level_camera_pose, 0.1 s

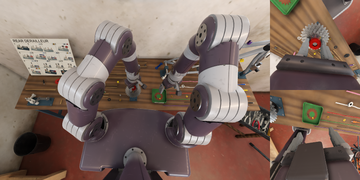R 212 695 322, 0 100 0, 94 0 34, 93. L -13 735 352, 0 100 0, -80 0 -60, 40. Base. Camera 1671, 0 91 41, 100 0 0
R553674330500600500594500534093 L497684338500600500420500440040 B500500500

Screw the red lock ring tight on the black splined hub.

L497684338500600500401500489027
